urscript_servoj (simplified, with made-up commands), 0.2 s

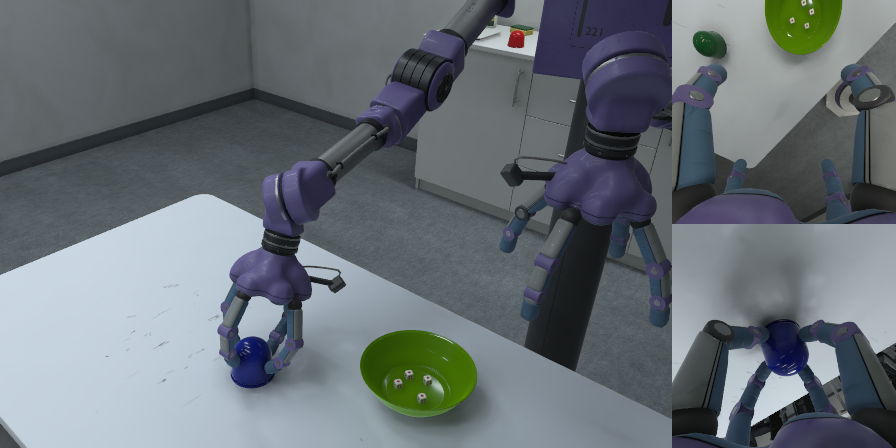R joints 56 12 23 25 -67 20, 838 -444 43, 37 -9 -92, 90 -21 38, 65, tips 0 -42 179, 42 0 179, -1 43 178, -38 0 178. L joints 64 -21 44 45 -140 136, 737 15 274, 0 0 -100, -40 -92 0, 195, tips 0 110 179, 110 0 179, 0 -110 179, -110 0 179. Camera 1504 11 742, -79 -36 -49, -43 90 1
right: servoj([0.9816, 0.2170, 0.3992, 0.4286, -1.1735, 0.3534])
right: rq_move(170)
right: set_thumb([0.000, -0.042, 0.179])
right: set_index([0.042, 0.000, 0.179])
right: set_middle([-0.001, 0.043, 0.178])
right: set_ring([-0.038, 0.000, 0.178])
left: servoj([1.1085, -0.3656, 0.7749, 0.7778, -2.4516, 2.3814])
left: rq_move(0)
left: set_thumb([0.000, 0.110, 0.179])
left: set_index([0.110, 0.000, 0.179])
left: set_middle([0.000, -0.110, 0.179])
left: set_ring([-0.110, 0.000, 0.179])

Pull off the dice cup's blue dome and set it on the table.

right: servoj([0.8717, 0.2295, 0.6135, 0.4911, -1.3029, 0.4124])
right: rq_move(189)
right: set_thumb([0.000, -0.033, 0.176])
right: set_index([0.027, 0.000, 0.173])
right: set_middle([0.000, 0.030, 0.175])
right: set_ring([-0.026, 0.000, 0.173])
